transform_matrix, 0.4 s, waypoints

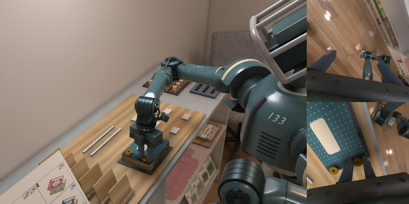R 382 -246 67, 0 1 -100, -60 80 1, 25. L 393 339 265, 0 0 -100, 0 -100 0, 110. Base. Camera 633 662 827, -25 -83 -49, -96 28 2
right matrix: -0.801 -0.599 -0.001 0.382 -0.599 0.801 0.006 -0.246 -0.003 0.005 -1.000 0.067; gripper: 0.025
left matrix: 1.000 0.002 0.000 0.393 0.002 -1.000 -0.001 0.339 0.000 0.001 -1.000 0.265; gripper: 0.110
base: 0.000 0.000 0.000

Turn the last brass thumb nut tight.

right matrix: -0.825 -0.565 -0.001 0.382 -0.565 0.825 0.006 -0.246 -0.002 0.005 -1.000 0.067; gripper: 0.000
left matrix: 1.000 0.001 0.000 0.393 0.001 -1.000 -0.001 0.339 0.000 0.001 -1.000 0.265
